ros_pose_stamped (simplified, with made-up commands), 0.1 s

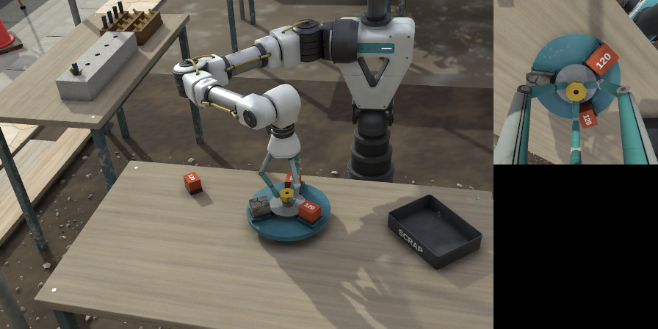R 501 -200 101, 0 0 -100, -16 99 0, 37, tips 0 -25 200, 22 13 199, -21 12 199. Base. Camera 1722 85 1125, -77 -25 -59, -24 97 -9
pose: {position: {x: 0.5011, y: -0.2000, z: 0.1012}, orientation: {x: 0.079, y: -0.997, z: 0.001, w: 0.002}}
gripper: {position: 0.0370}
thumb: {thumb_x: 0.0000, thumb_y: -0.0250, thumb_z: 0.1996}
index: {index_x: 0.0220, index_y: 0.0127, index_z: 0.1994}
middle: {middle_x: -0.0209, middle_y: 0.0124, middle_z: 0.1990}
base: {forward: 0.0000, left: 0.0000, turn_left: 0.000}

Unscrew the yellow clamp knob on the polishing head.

pose: {position: {x: 0.5008, y: -0.1997, z: 0.1013}, orientation: {x: 0.072, y: -0.997, z: 0.000, w: 0.002}}
gripper: {position: 0.0188}
thumb: {thumb_x: 0.0000, thumb_y: 0.0134, thumb_z: 0.1825}
index: {index_x: -0.0242, index_y: -0.0140, index_z: 0.1743}
middle: {middle_x: 0.0229, middle_y: -0.0138, middle_z: 0.1750}
base: {forward: 0.0000, left: -0.0002, turn_left: 0.000}
